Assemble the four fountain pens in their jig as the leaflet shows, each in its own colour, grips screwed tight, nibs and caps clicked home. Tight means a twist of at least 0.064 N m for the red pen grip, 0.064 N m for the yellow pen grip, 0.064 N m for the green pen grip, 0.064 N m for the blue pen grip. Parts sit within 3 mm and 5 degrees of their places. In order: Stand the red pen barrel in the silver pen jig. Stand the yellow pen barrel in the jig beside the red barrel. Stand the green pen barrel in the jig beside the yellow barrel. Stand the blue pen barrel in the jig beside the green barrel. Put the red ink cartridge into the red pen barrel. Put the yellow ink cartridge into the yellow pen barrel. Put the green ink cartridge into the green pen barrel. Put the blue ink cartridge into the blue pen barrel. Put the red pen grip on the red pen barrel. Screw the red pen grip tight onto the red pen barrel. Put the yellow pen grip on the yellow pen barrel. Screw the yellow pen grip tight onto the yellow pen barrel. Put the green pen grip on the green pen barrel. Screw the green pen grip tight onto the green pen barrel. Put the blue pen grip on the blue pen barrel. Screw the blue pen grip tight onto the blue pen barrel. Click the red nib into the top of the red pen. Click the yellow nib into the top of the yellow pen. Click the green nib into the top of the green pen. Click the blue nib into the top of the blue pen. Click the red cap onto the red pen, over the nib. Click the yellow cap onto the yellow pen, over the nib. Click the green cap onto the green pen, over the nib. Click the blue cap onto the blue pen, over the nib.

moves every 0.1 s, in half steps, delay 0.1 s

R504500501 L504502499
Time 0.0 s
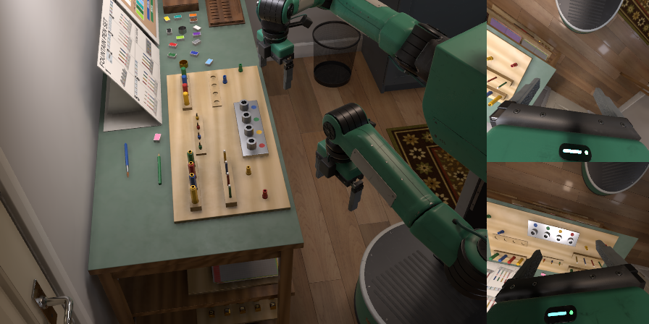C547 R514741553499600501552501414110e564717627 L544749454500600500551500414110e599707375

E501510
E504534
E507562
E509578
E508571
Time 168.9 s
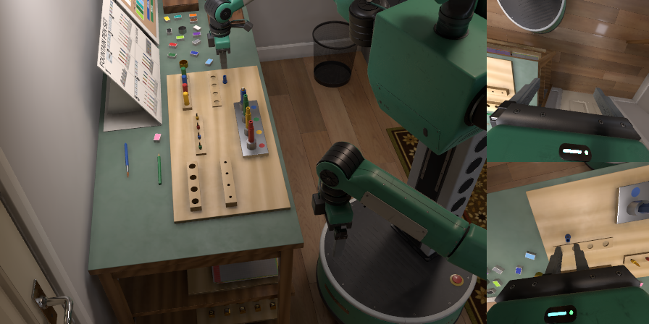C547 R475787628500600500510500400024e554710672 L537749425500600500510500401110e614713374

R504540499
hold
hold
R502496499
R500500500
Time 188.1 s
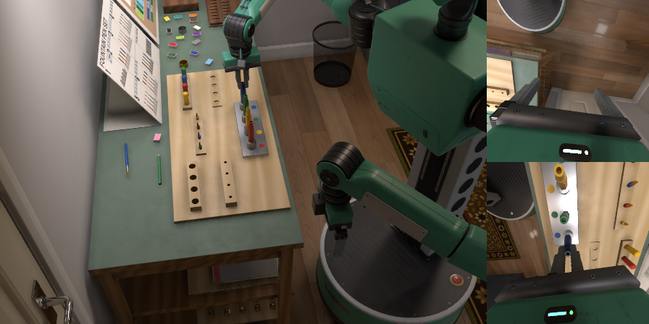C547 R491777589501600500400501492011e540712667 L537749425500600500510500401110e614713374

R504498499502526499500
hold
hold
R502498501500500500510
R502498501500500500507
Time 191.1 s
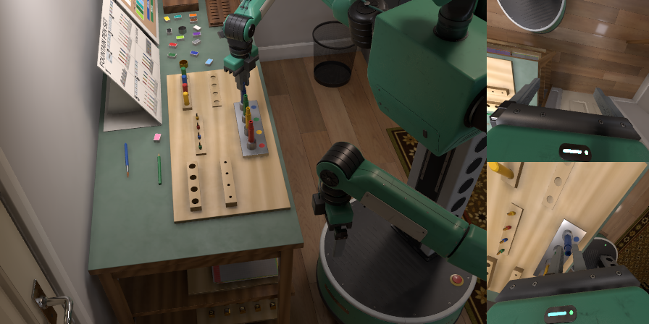C547 R491777589501600500560499580018e540711666 L537749425500600500510500401110e614713374

R502498499500430500500
R504500501500472500500
hold
R502500499500508500500
R502500499502550499500
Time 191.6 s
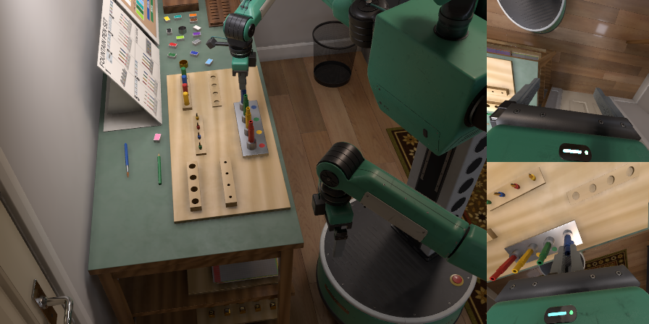C547 R491777589501600500510500599011e540712667 L537749425500600500510500401110e614713374

R502500499502594499500
R502500501502618501500
R502500501502624501500
R504500501502622501500e496506501
R502500501502622499500
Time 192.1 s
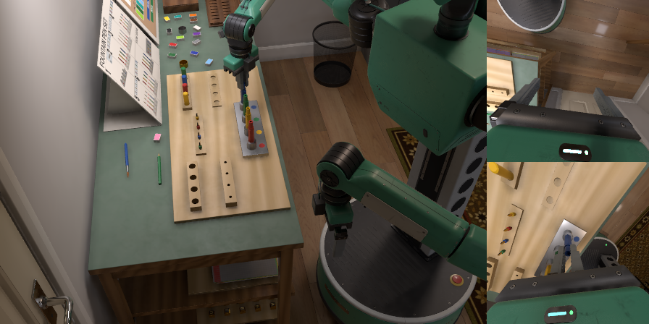C547 R491777589501600500578499563011e540711666 L537749425500600500510500401110e614713374

R502500499502624499500
R502500499502622499500
R502500499502620499500
R502500501502620499500
R502500501502620499500e496506499
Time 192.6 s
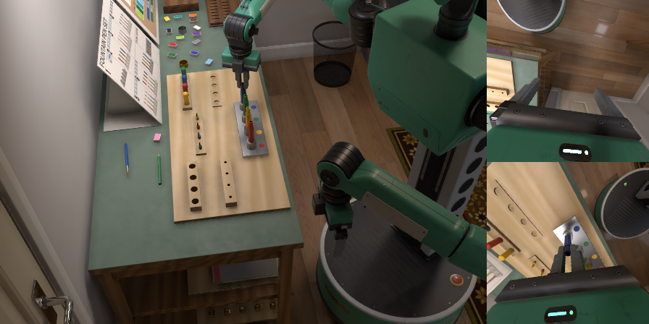C547 R491777589501600500591499459011e540712667 L537749425500600500510500401110e614713374

R502500501502620499500
R502500501502622499500
R502500501502622499500
R502500499502620499500
R502500499504620499500
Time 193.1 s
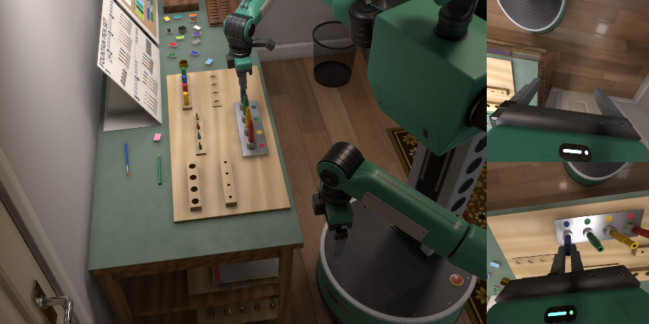C547 R491777589501600500505500400011e540712667 L537749425500600500510500401110e614713374

R504500501502620499500e494506500
R504500501502622501500
R502500501502620499500
R502500501502622499500
R502500501502620499500
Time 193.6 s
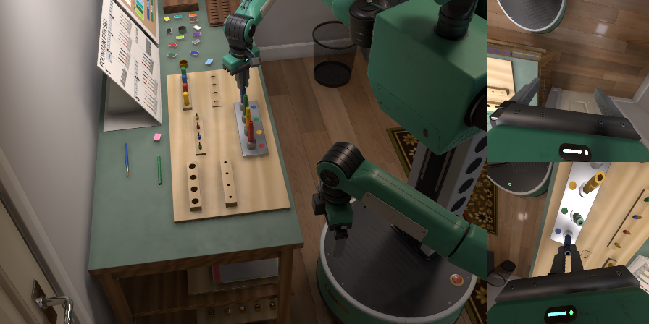C547 R491777589501600500413500451011e540712667 L537749425500600500510500401110e614713374

R502500501502612499500e493506498
R502500499502574499500
hold
hold
hold
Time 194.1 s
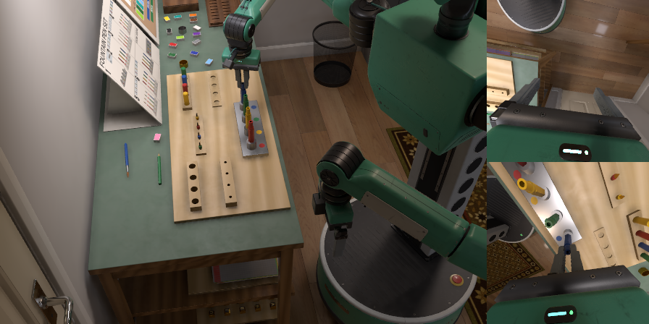C547 R491777589501600501403501524011e540712666 L537749425500600500510500401110e614713374

R501498498498488501500
R502498499498476501500
R501498498500480500500
R501498498500492500513
hold
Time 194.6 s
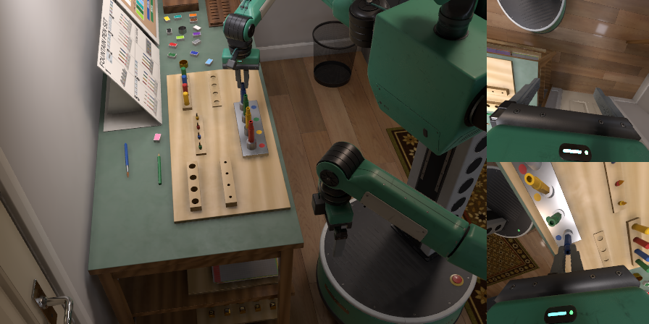C547 R491777589501600501401501513011e539712666 L537749425500600500510500401110e614713374

hold
R504498501
R504494501
R502476499
R499456498501494502500
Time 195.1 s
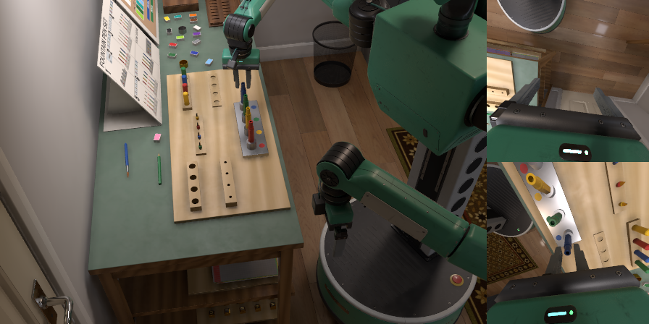C547 R491777589501600500401501512024e540712666 L537749425500600500510500401110e614713374

R487440489501466502500
R467436480500436500497
R440458465499422498500
R422490454500418500500
R417524451500418500500
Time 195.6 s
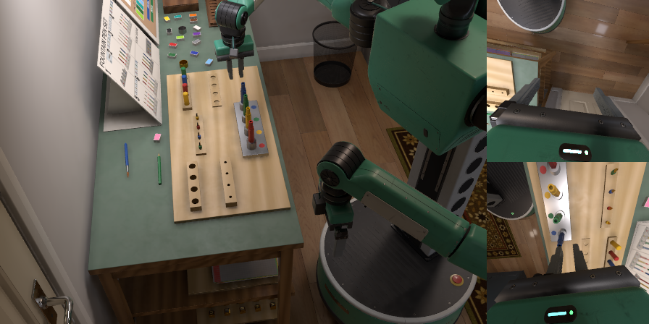C547 R484764585501600500403501474021e533713663 L538749425500600500510500401110e614713374

R423544456498420501500
R428554458499420502500
R432560459499420502500e440514451
R435568460499418502500e443512448
R440570465499418502500
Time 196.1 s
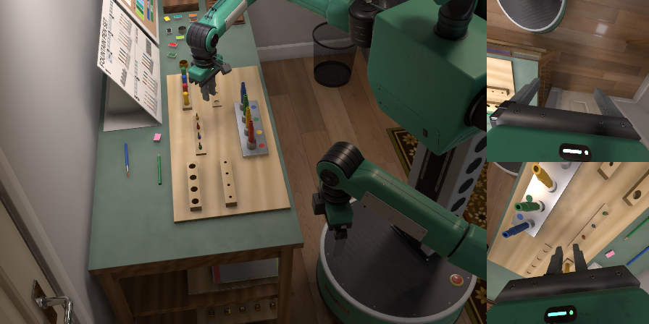C547 R463776573501600500446501416021e514717650 L537749425500600500510500401110e614713374

R462568478499418502500
R485560490499426502500
R498536499501454502500
R502514499501482502500
hold
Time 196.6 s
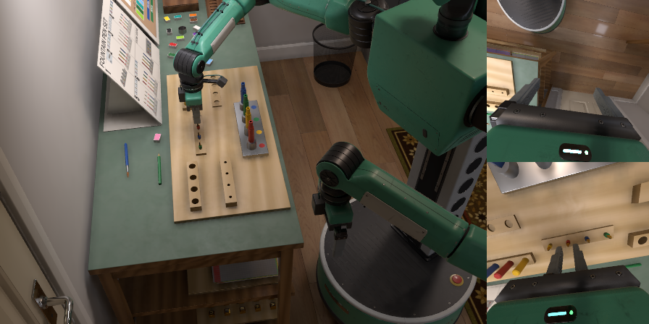C547 R454792568500600500508500400021e507720642 L537749425500600500510500401110e614713374

hold
R502520501
R504542501
R504540499
R502522499
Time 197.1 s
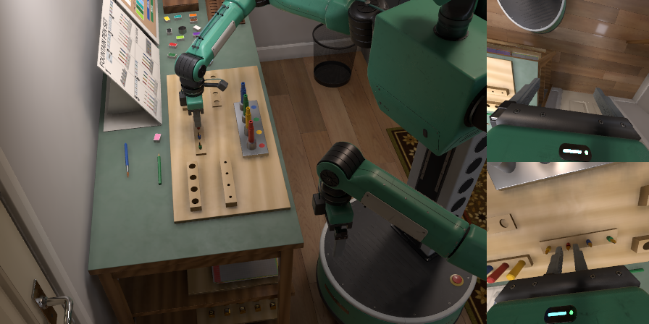C547 R454797568500600500509500400021e507722642 L537749425500600500510500401110e614713374

R502510499
hold
hold
hold
R502496499500500500479
hold
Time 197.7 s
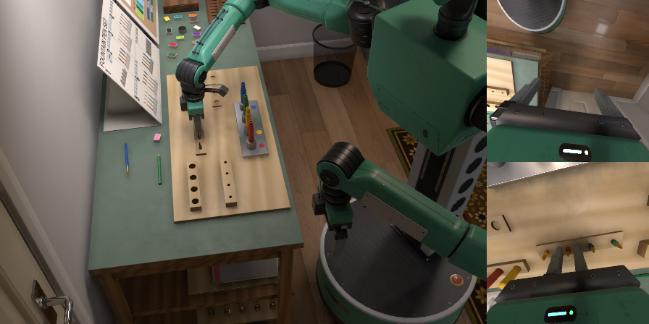C547 R454800568499600500509500400021e507723641 L537749425500600500510500401110e614713374

hold
hold
R502490499
R502474499
R515458494
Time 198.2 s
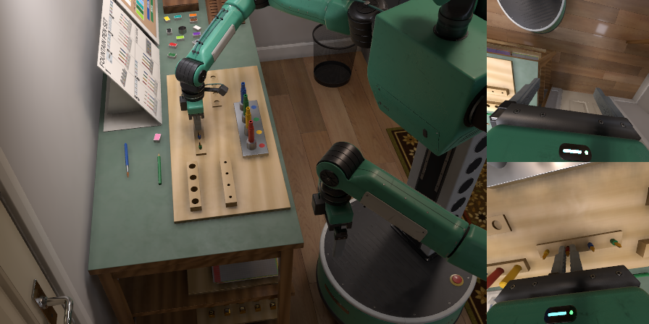C547 R453799568500600500509500400009e507723641 L537749425500600500510500401110e614713374

R538448481
R560444468
R570444461
R575446458e498488501
R576448460500498500500e495486495
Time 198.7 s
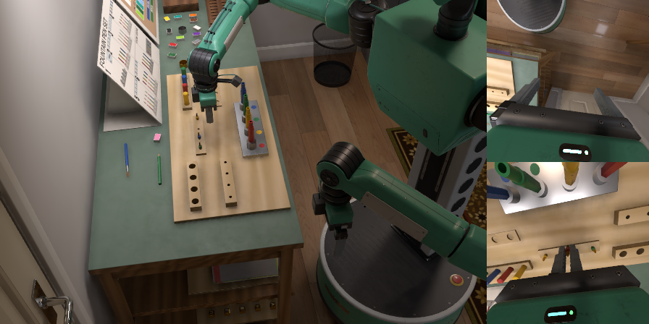C547 R466786561499600500509500400009e508720643 L537749425500600500510500401110e614713374

R577446457
R577448457
R577450457499500498500
R575448458
R569460464
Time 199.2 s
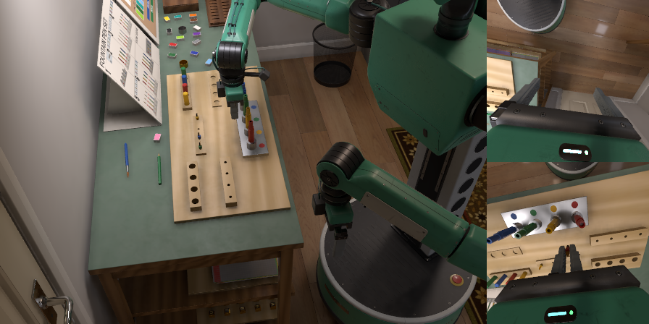C547 R485772550499600499510500400009e506717641 L537749425500600500510500401110e614713374

R558482469
R538496481
R518500491
hold
hold
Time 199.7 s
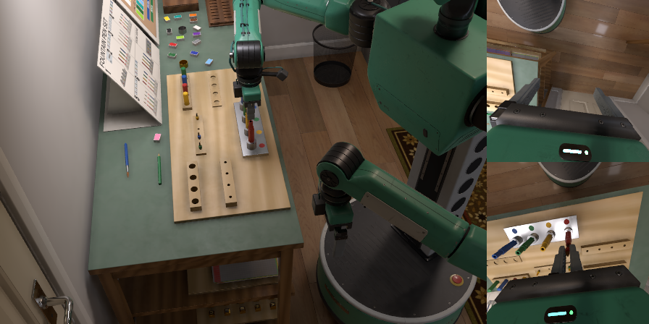C547 R496769544499600499510500400009e502717636 L537749425500600500510500401110e614713374

hold
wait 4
R502502499
R501504498
R501506498
R504506499
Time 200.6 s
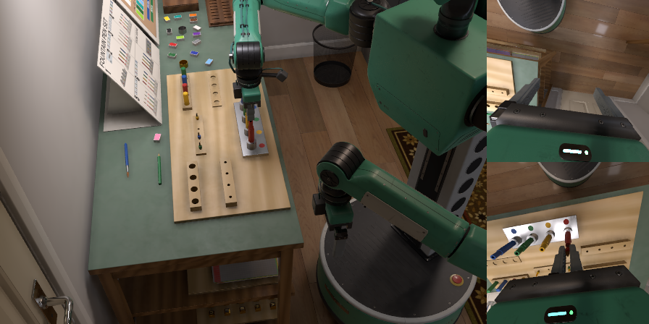C547 R495770544499600499510499400009e502717636 L537749425500600500510500401110e614713374

R504508501
R502506501
hold
R502500499
hold
hold
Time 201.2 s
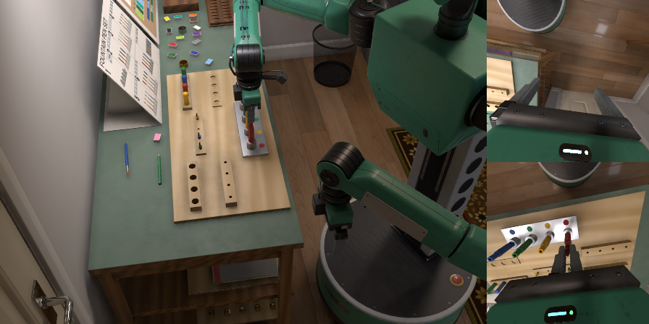C547 R496772544500600499510499400009e502718636 L537749425500600500510500401110e614713374

R502506499
R502516501
R502520501e499502496
R502518501e498496499
R502518499e497500497
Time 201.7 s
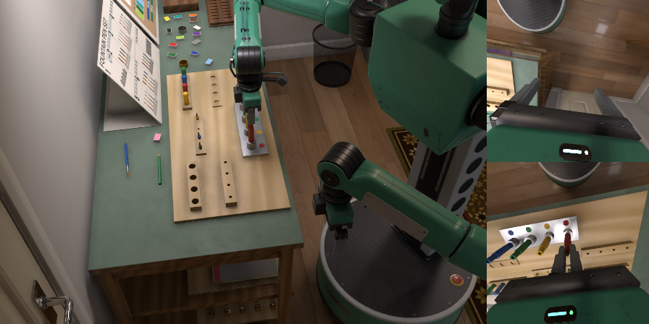C547 R496773544499600499510499400009e502718636 L538749425499600500510500401110e614712374

hold
R501516502
hold
R502514501
R502502501
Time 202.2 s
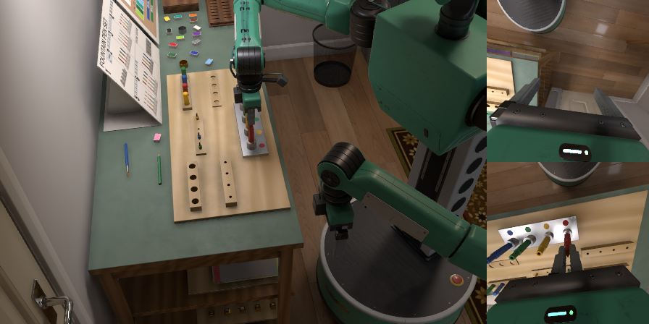C547 R496774543499600499510499400009e502718636 L538749425500600500510500401110e614713374

R502492501
R502490501
hold
hold
hold
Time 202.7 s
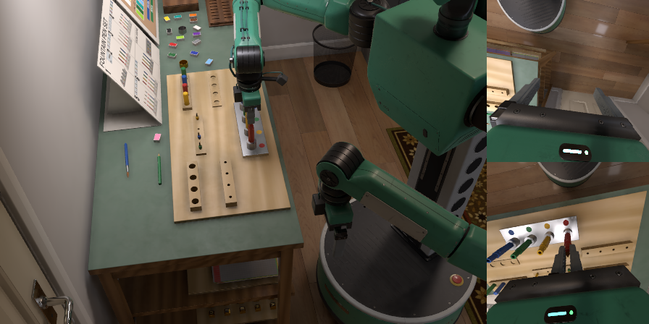C547 R496773544500600499510499400009e502718636 L537749425500600500510500401110e614713374

hold
R502502499
R502506501
R502504501
R502500501500500500512
hold
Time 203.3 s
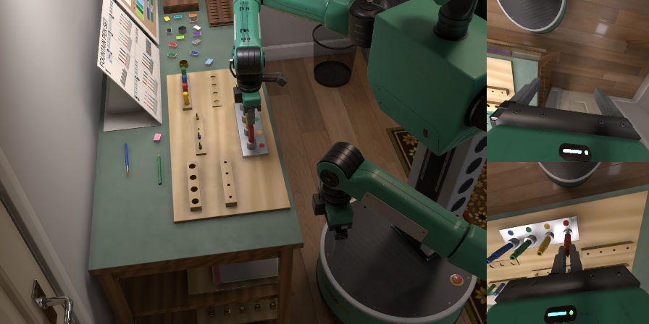C547 R496774544499600499510499400009e502718636 L537749425500600500510500401110e614713374

hold
R502498499
R502492499
R502464499
R502432501
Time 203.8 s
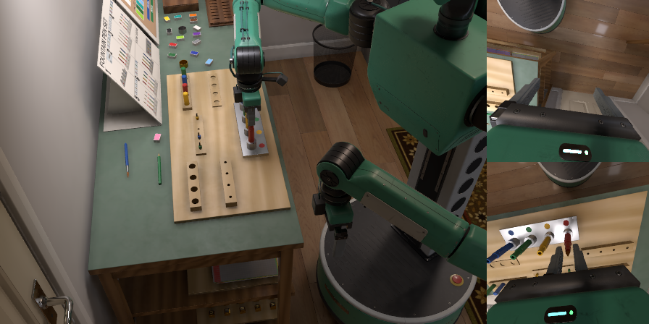C547 R496773544500600500510500400021e502718636 L537749425500600500510500401110e614713374

R499412504
R489410512
R461436532
R436472552
R423500564
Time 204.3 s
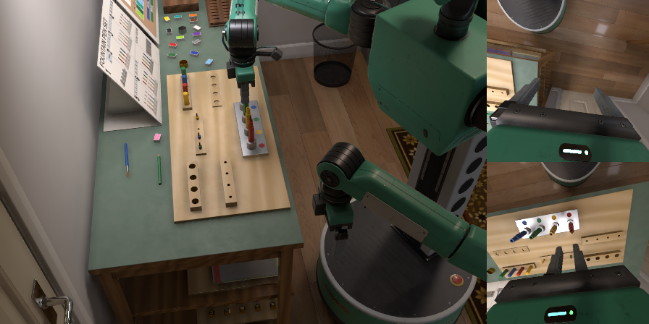C547 R490753548500600499510499401021e504713638 L538749425500600500510500401110e614713374

R423516566
R428536560
R432552555
R436562554
R436564554
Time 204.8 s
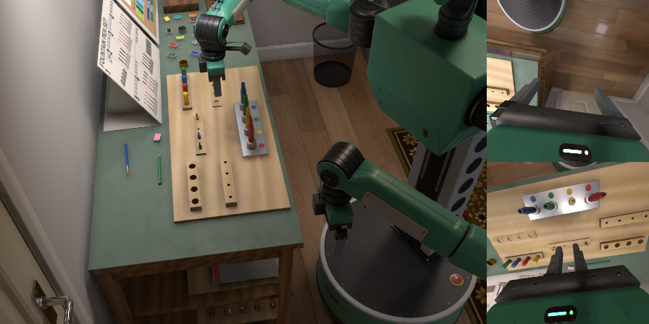C547 R470762564500600499510499400021e511715647 L537749425500600500510500401110e614713374

R436564554
R440564551
R448572542e495504497
R459580532
R476576519
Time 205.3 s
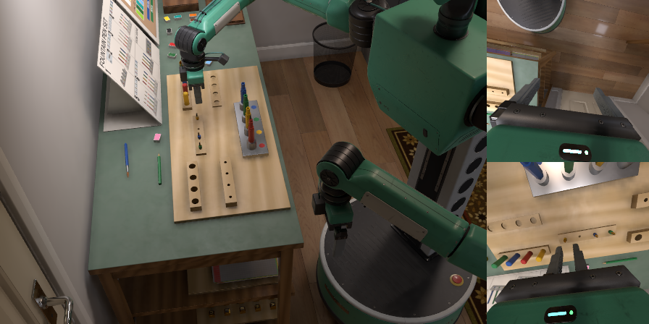C547 R454781578500600499510499400021e514717649 L537749425500600500510500401110e614713374

R493566506
R502536499
hold
R504498499
hold
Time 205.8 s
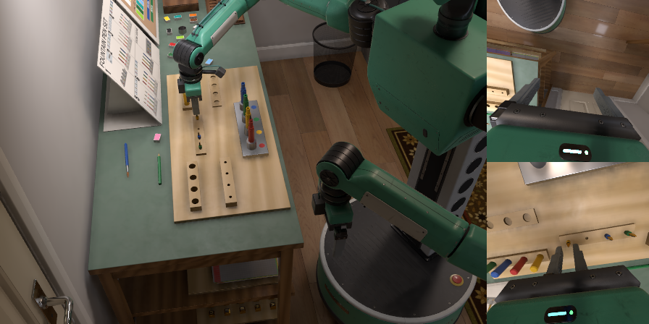C547 R452792579500600500510500400021e513719648 L537749425500600500510500401110e614713374

hold
hold
R504520499
R503540497
R501540498500502500500
R502524499
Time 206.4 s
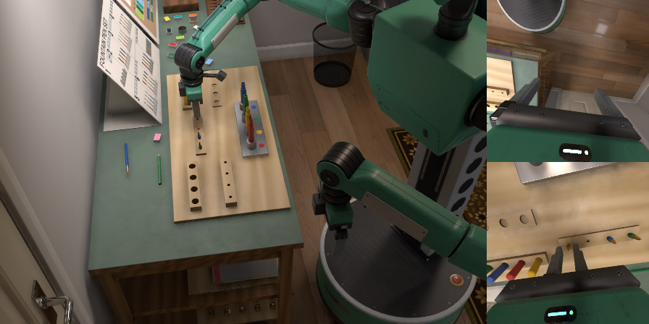C547 R452796579499600500510500400021e512720647 L537749425500600500510500401110e614713374

hold
R504500499
hold
R502498499
R502498499500500500479
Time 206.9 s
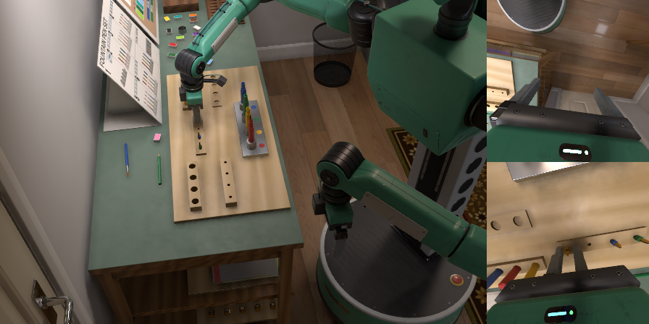C547 R452800579499600500509500400021e512721647 L537749425500600500510500401110e614713374

hold
hold
hold
R502494501
R502482501
R506466498
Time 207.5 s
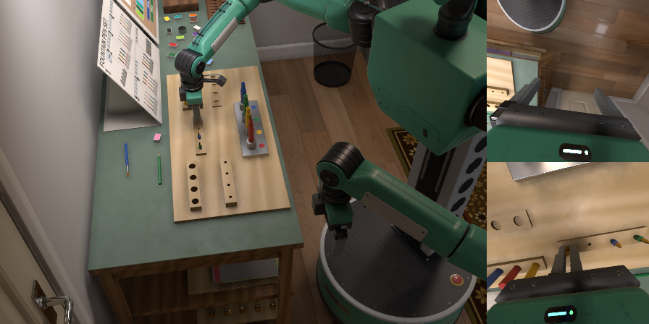C547 R452800579500600500509500400009e512721647 L537749425500600500510500401110e614713374

R526452488
R547442476
R564442469
R573444465
R575446464500500500500
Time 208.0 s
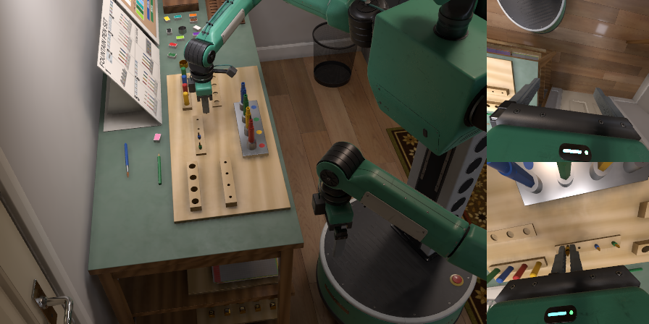C547 R463787574499600500509500400009e515718650 L537749425500600500510500401110e614713374

R576448466
R577446463
R577446463
R575448464500500500500
R575454464
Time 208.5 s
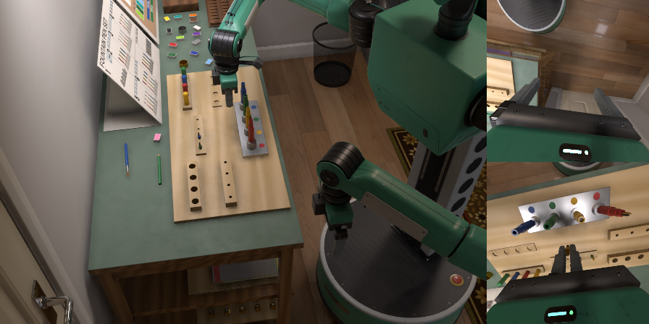C547 R482773565499600500509500400009e516717651 L537749425500600500510500401110e614713374

R562472470e485492490
R550492477500500500500
R528500488
hold
R502498499
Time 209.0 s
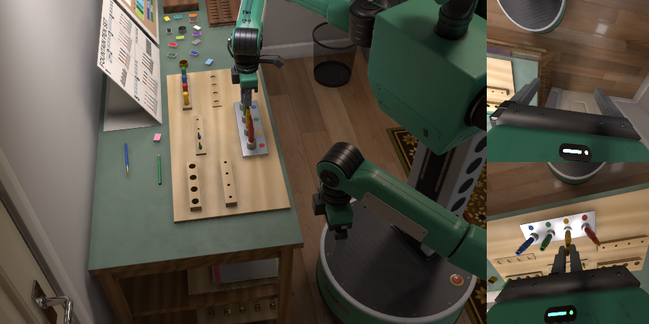C547 R494769559498600500509500400009e514715650 L537749425500600500510500401110e614713374

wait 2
R502500499
R502504499
R502506499499500498500
R502506499
R504506499500500500500
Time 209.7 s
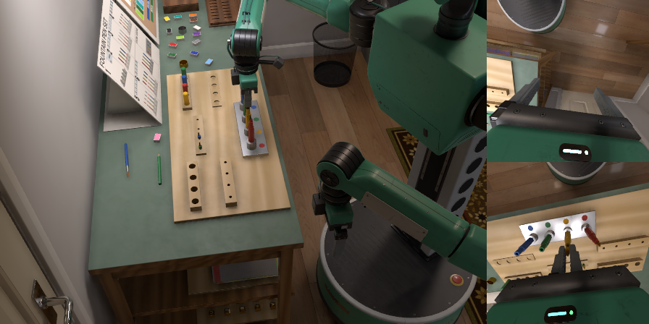C547 R494770559499600499509500400009e514716649 L537749425500600500510500401110e614713374

R504506499
hold
hold
hold
R502508501
R502516501
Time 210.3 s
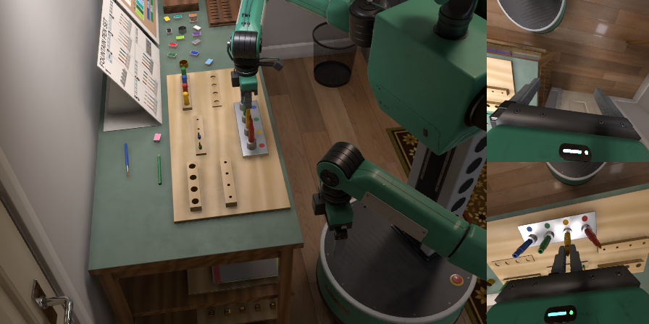C547 R494771558499600499509500400009e514716649 L537749425500600500510500401110e614713374

R502518499
R502516499
R502518499
hold
hold
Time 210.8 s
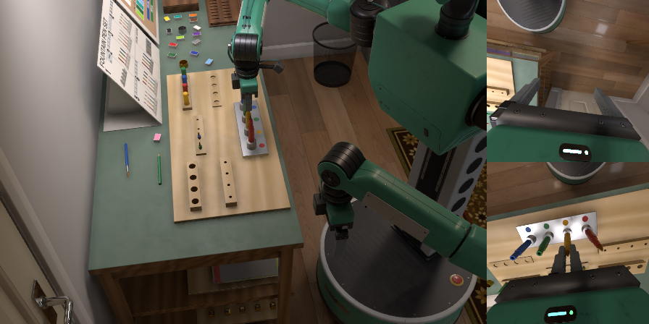C547 R494773558498600499509500400009e514716649 L538749425499600500510500401110e614712374

hold
R503502503
R503490503
R502488501
hold
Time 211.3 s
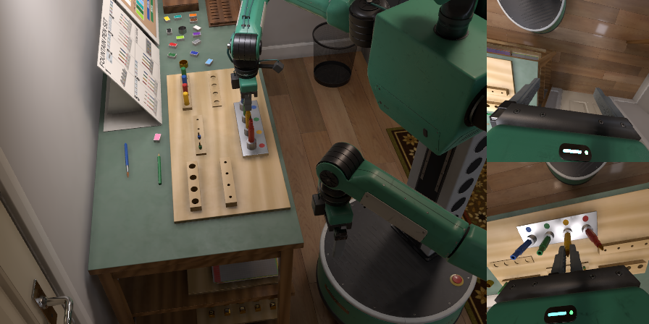C547 R494773559499600499509499400009e514716649 L537749425500600500510500401110e614713374

hold
hold
hold
R502504499
R502506499
R504504499
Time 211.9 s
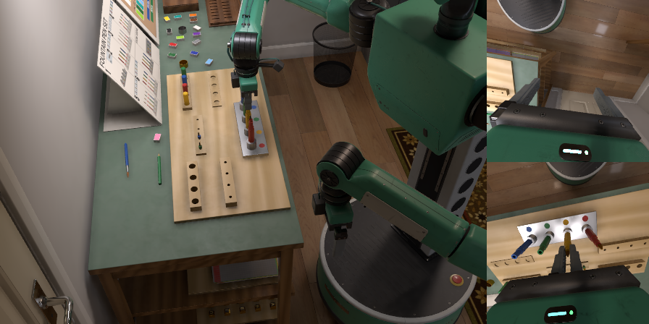C547 R494773559499600499509499400009e514716649 L537749425500600500510500401110e614712374

R504500499500500500512
hold
hold
hold
R502494499
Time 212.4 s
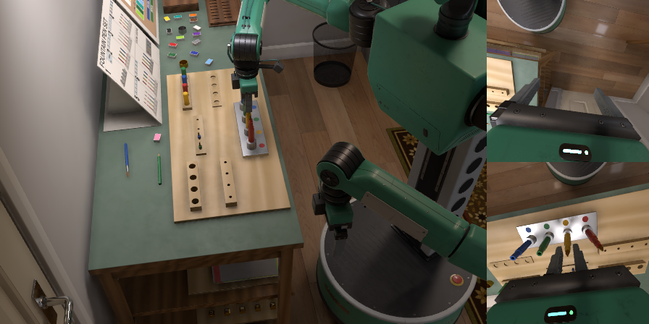C547 R494773559499600499509500400021e514716649 L537749425500600500510500401110e614712374

R502464501
R500430500
R498410499
R488412493
R456438484
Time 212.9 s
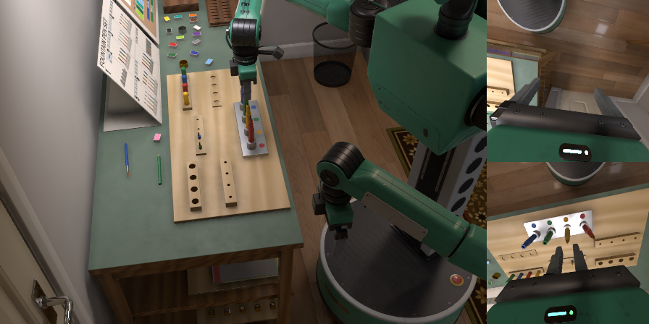C547 R493759558499600499509499400021e514715649 L537749425500600500510500401110e614712374

R421472473
R407502466
R409524466
R423552472e465504458
R437574476e473506464
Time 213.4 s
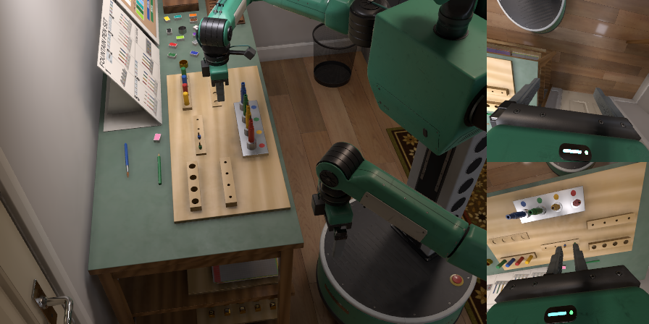C547 R473757551500600499509499400021e504715639 L537749425500600500510500401110e614713374

R442582479501498502500
R443588481
R451594483
R465594487
R481586493
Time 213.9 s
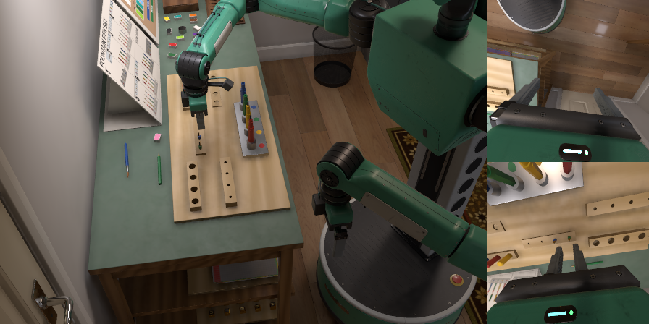C547 R458780546500600500510500400021e498720630 L537749425500600500510500401110e614713374

R495570497
R502540501
R502514501
hold
hold
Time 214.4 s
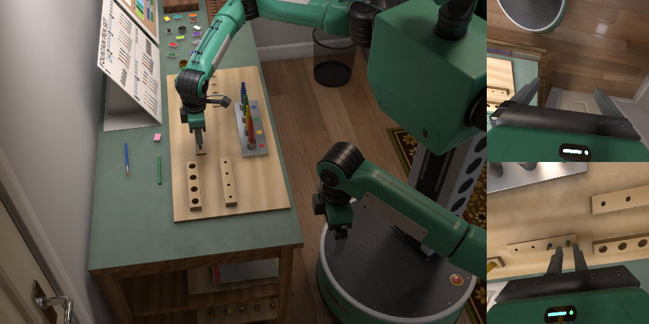C547 R456792545499600500510500400021e497724628 L537749425500600500510500401110e614713374

R504522499e496502493
R504542499
R502540499
R502524501
R502510501
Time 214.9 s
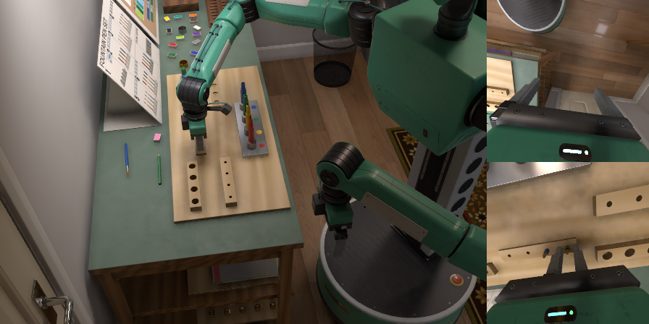C547 R456799545499600500510500400021e497726627 L537749425500600500510500401110e614713374

hold
hold
hold
R502496499500500500479
hold
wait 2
